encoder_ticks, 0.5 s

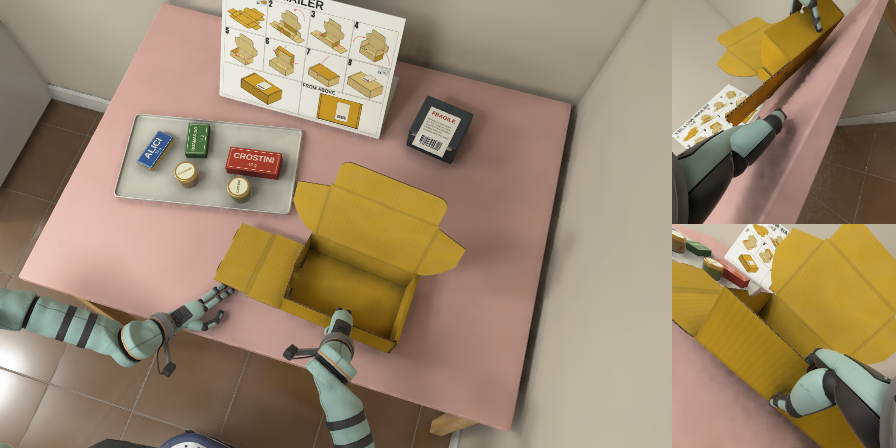R joints 35 37 -28 104 51 -85 71, 549 -172 835, 4 17 -98, 100 0 4, 0, tips 12 33 104, 18 42 105, 3 43 104. L joints 56 50 -89 109 4 -59 112, 476 108 746, 28 -11 -95, -89 35 -31, 35, tips 46 -76 57, 23 -120 81, 4 -128 86. Torso joints 234. Base. Camera 297 -293 2080, 35 16 -93, 41 -91 0
2448,2464,1730,3229,2628,1081,2856,0,12,33,104,18,42,105,3,43,104,2684,2621,1039,3286,2098,1376,3317,35,46,-76,57,23,-120,81,4,-128,86,234,0,0,2048

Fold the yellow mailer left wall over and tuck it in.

2447,2458,1719,3222,2607,1079,2856,0,18,69,83,15,18,92,4,32,98,2731,2581,1030,3200,2121,1431,3305,35,46,-76,58,23,-120,81,4,-128,86,235,0,0,2048
